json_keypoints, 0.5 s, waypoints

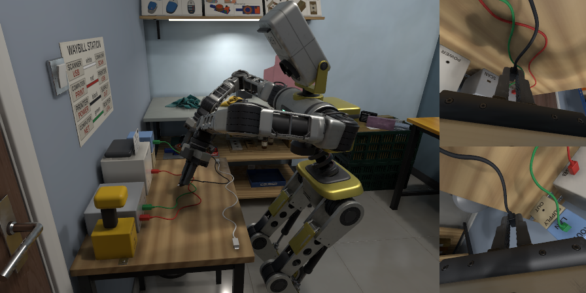R 458 -289 86, 53 4 -84, 61 67 42, 12. L 486 29 78, 43 26 -87, -51 86 1, 12. Base. Camera 535 922 584, -18 -90 -39, -98 19 0
{"right": {"points": [394.0, -294.4, 186.9, 448.4, -300.0, 78.8, 468.0, -278.7, 92.3]}, "left": {"points": [435.2, -1.9, 182.4, 478.3, 42.7, 78.4, 494.5, 15.2, 78.3]}, "base": [0.0, 0.0, 0.000]}

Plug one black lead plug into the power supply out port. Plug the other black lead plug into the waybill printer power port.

{"right": {"points": [454.3, -328.3, 148.6, 520.4, -286.5, 57.1, 524.3, -271.0, 69.1]}, "left": {"points": [482.2, -60.9, 160.6, 541.5, -46.9, 56.8, 542.8, -66.9, 56.8]}, "base": [0.1, 0.0, 0.000]}
